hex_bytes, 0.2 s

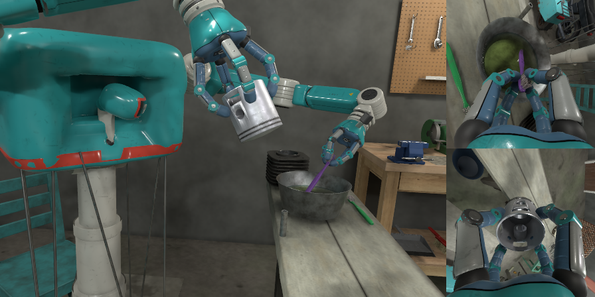R 31 34 471, 45 86 -25, 9 -32 -94, 54, tips 0 -37 122, 37 0 122, 0 30 122, -30 0 122. L 285 208 852, -60 67 -44, -54 -74 -40, 7, tips 0 17 122, 9 0 123, 0 -4 122, -10 0 123. Camera 331, 1 21 98, 100 -4 0

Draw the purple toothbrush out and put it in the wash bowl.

8007FC8048007F57FEB0F8008008008008008008008007F38008008008087F4816800800800FFF80080080080080080080080080D800800800
